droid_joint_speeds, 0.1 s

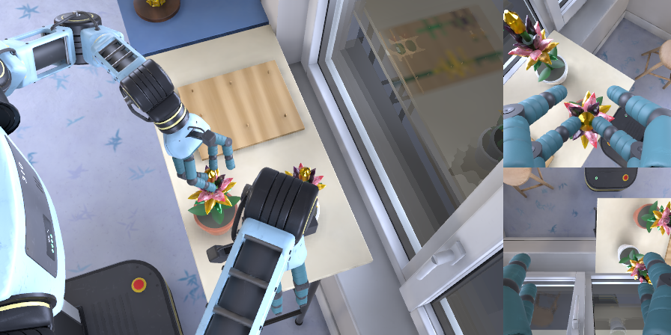R joints 138 45 -114 98 -56 97 138, 437 -202 456, 0 0 -100, 0 100 0, 112, tips 19 -66 131, 19 66 131, -19 66 131, -19 -66 131. L joints 44 40 -46 133 -121 86 -74, 411 38 285, 32 -47 -82, -83 -56 0, 40, tips 19 28 131, 19 -28 131, -19 -14 129, -19 13 129. Torso joints 784. Base. Camera 329 -411 1263, 14 40 -90, 95 -32 0

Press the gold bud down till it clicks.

[0.00, 0.00, 0.00, 0.00, 0.00, 0.00, 0.00, 0.00, 0.000, 0.000, 0.000, 0.000, 0.000, 0.000, 0.000, 0.000, 0.000, 0.000, 0.000, 0.000, 0.04, 0.00, 0.04, 0.01, 0.06, 0.05, 0.02, 0.65, 0.000, 0.000, 0.000, 0.000, 0.000, 0.000, 0.000, 0.000, 0.000, 0.000, 0.000, 0.000, 0.000, 0.000, 0.000, 0.00]
